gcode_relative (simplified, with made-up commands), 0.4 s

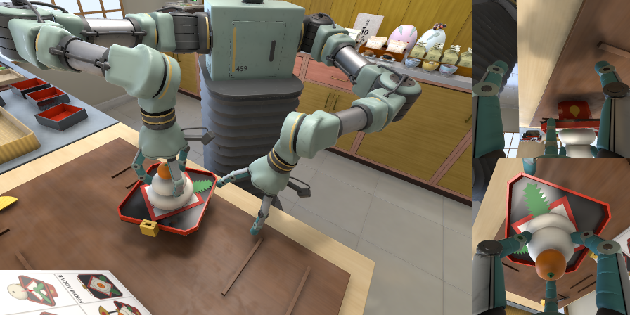R 425 -283 134, 0 -1 -100, 78 -63 1, 69, tips 0 -42 146, 36 22 146, -38 21 146. L 451 -97 57, -19 -32 -93, 98 -5 -18, 142, tips 0 82 147, 71 -41 147, -71 -41 147. Base. Camera 825 -236 515, -75 20 -63, 22 97 5

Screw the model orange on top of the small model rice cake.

T1 G91 G1 X0.0 Y-0.1 Z0.0 A0.4 B0.0 C-7.7 S54.6
T1 M100 (index) 0.4 -1.2 -1.0
T2 M100 (middle) 0.3 0.1 -1.0
